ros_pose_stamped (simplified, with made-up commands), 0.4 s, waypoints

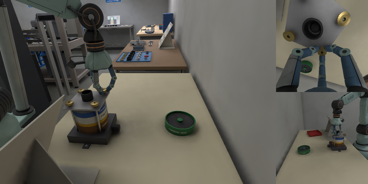R 342 95 167, 0 0 -100, 12 99 0, 19, tips 0 -17 145, 16 8 145, -15 9 146. Base. Camera 500 -430 431, -4 88 -47, 100 2 -5
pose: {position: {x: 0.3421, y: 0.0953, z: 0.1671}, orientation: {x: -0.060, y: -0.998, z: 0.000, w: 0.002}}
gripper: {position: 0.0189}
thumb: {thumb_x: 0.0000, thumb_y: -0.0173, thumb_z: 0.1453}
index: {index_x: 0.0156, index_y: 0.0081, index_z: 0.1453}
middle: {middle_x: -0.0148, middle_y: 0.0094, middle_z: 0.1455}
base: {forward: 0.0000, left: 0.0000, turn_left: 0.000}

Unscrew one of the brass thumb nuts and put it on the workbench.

pose: {position: {x: 0.3425, y: 0.0944, z: 0.1673}, orientation: {x: 0.095, y: -0.995, z: 0.000, w: 0.002}}
gripper: {position: 0.0040}
thumb: {thumb_x: 0.0000, thumb_y: 0.0029, thumb_z: 0.1345}
index: {index_x: -0.0100, index_y: -0.0058, index_z: 0.1281}
middle: {middle_x: 0.0095, middle_y: -0.0076, middle_z: 0.1284}
base: {forward: 0.0000, left: 0.0002, turn_left: 0.000}
